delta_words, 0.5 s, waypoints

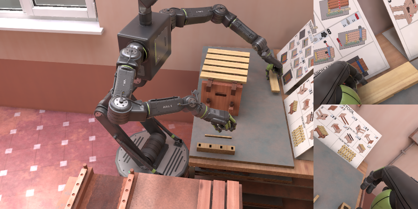R 260 1033 1023, 34 94 -5, 93 -34 -12, 35, tips 15 22 124, 24 72 125, 7 72 125, -10 40 66, -22 39 59. L 629 1138 1527, -3 98 -21, -99 0 14, 24, tips 15 -20 125, 15 -74 125, 7 -44 66, -10 -40 59, -21 -41 53. Base. Camera 1972, -3 65 76, 100 4 0

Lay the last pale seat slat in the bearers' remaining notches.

R right 0 tipaway 0t500500500i500500500r500500500l500500499 L left 41 up 92 near 29 cw 11 close 14t501488498i501512498m500498497r499499499l500499498 B500500500
